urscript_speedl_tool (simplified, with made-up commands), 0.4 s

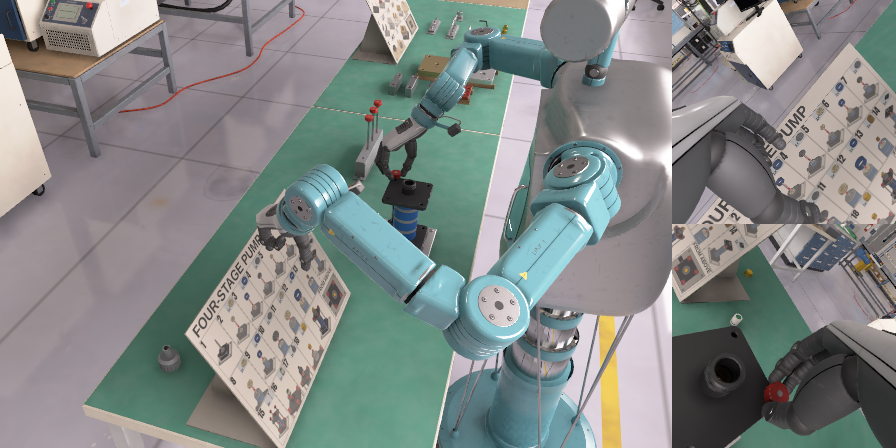R 149 793 1217, 1 100 0, -99 1 -15, 16, tips 14 31 124, 24 62 125, 6 62 125. L -81 675 782, 9 99 11, 79 0 -61, 44, tips 15 -6 124, 15 -87 125, 6 -44 74. Base. Camera 1783, 0 62 79, 100 0 0

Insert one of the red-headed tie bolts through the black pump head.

right: speedl(in_tool([0.003, 0.000, 0.001, -0.01, 0.01, 2.19]), a=5)
right: rq_move(250)
right: set_thumb([0.000, 0.000, 0.000])
right: set_index([0.000, 0.000, 0.000])
right: set_middle([0.000, 0.000, 0.000])
left: speedl(in_tool([0.000, 0.000, 0.000, 0.00, 0.00, 0.00]), a=5)
left: rq_move(138)
left: set_thumb([0.000, 0.000, 0.000])
left: set_index([0.000, 0.000, 0.000])
left: set_middle([0.000, 0.000, 0.000])
set_base([0.000, 0.000, 0.000])
